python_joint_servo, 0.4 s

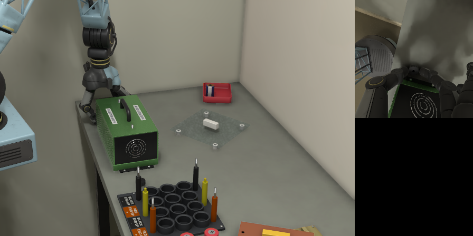R joints -15 34 14 128 -23 21 47, 500 229 27, 0 0 -100, 100 3 0, 27, tips 0 -26 176, 30 124 157, 0 24 178, -30 122 159. Torso joints 541. Base. Camera -179 -1329 922, 46 75 -47, 86 -52 2
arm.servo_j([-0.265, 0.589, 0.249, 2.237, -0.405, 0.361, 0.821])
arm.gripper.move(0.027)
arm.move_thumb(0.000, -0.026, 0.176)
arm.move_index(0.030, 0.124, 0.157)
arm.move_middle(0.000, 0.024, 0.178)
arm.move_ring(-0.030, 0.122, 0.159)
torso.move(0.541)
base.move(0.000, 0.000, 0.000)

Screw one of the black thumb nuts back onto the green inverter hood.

arm.servo_j([-0.273, 0.598, 0.240, 2.237, -0.410, 0.349, 0.826])
arm.gripper.move(0.006)
arm.move_thumb(0.000, -0.016, 0.173)
arm.move_index(0.030, 0.119, 0.162)
arm.move_middle(0.000, 0.010, 0.174)
arm.move_ring(-0.030, 0.118, 0.163)
